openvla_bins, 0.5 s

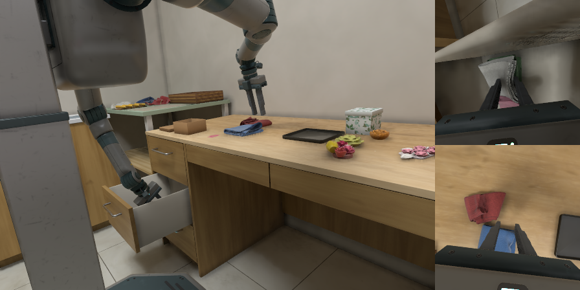R 191 -151 1203, 27 89 37, 62 12 -77, 40. L -258 333 1296, 50 69 52, -60 71 -37, 36. Base. Camera 962, -9 -97 -23

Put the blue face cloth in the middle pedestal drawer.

128 128 128 128 128 128 81 111 127 114 107 124 153 72 128 128 128
